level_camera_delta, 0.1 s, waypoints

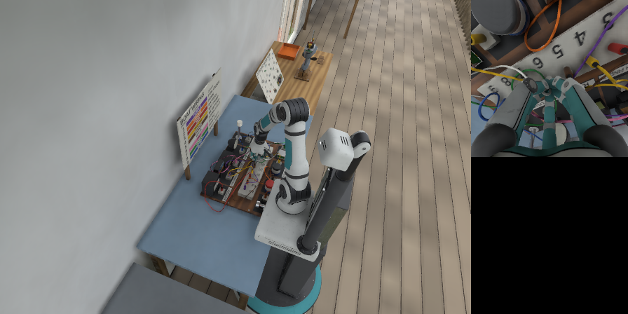R 183 1314 1132, 0 100 0, -96 0 27, 3, tips 0 -9 147, 9 -3 147, 6 8 147, -5 8 147, -8 -3 147. Base. Camera 2196, 3 76 65, 100 -4 0

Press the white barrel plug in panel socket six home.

R501503500500500500497t500510494i486504491m491488491r509488491l513505491 B500500500
